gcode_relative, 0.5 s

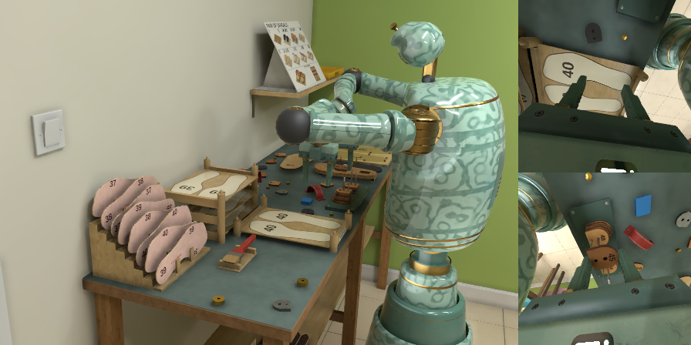R 325 -84 143, 0 -18 -98, 100 1 0, 46. L 354 105 142, 0 -1 -100, -100 0 0, 62. Base. Camera -67 1599 645, 36 -88 -30, -92 -39 2

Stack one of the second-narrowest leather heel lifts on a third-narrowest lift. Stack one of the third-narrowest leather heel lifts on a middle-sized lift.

T1 G91 G1 X-12.9 Y20.2 Z1.3 A-0.1 B0.2 C0.0 S35.8
T2 G91 G1 X4.7 Y24.8 Z0.7
